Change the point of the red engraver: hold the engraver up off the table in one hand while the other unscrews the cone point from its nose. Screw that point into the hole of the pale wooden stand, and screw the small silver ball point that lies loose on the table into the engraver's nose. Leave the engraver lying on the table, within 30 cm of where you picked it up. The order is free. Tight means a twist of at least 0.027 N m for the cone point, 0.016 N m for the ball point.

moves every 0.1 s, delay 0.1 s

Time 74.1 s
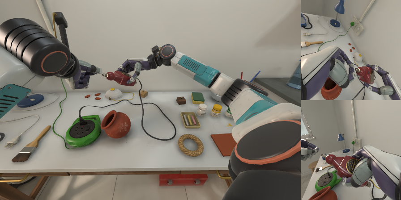C535 R474556373440562449425479563067t515511622i520594622m503592623r487594621l472599599e582555332 L456543349550547573585458469000t518464604i519443604m507467570r492471565l483469557e414550247

Lm500500503l500500504
hold
L502501500500501500500
L504503503500502499500
L505505505500503498500
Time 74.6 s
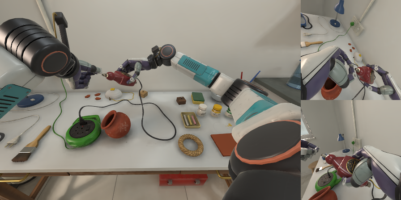C535 R474556373440562449425479563067t515511622i520594622m503592623r487594621l472599599e582555332 L457543349550547573585458468000t518464604i519443604m507467574r492471567l482470560e414550247

L506504505500503498500
L504503503
hold
hold
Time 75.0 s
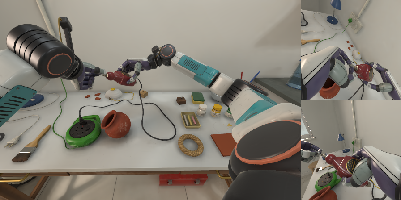C535 R474556373440561449425479563067t515511622i520594622m503592623r487594621l472599599e582555332 L459545351554546571583456465000t518464604i519443604m507467574r492471567l482470560e415551248

hold
hold
L501501501501500499500e499499499
L502503503
L502503503501500500500
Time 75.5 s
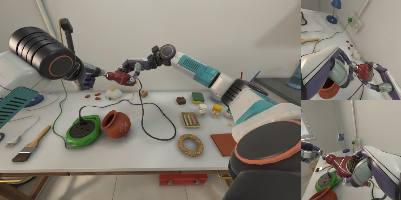C535 R474556373440562449425479563067t515511622i520594622m503592623r487594621l472599599e582555332 L459546352554545571583456465000t518464604i519443604m507467574r492471567l482470560e415551248

L503502502
L503501502
L502500502
hold
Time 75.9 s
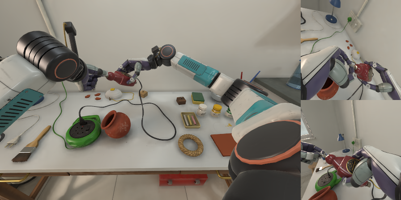C535 R474557373440562449425479563067t515511622i520594622m503592623r487594621l472599599e582555332 L460547353554545571583456465000t518464604i519443604m507467574r492471567l482470560e416552249

L501500500t501498498i501505497m500500501r500500499
Lt501497498i501506497m500500499r500500498l501499500
Lt501496498m500500498r500500497l501500499
L501500500501500501500t500495497i501508496m500500497r500500496
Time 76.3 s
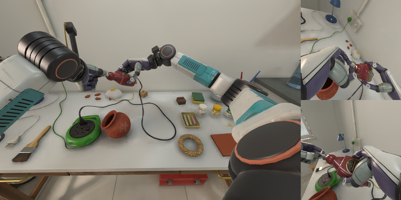C535 R474557373440562449425479563067t515511622i520594622m503592623r487594621l472599599e582555332 L460547354554545571583456465000t518464604i520443603m507467574r492471567l482469559e416552249

L501500500505503506500t500494496i501509495l501500499
L500500500510508513500m500500498
L499500500515513520500i502508495l501499499
L499500501520517526500e484506481
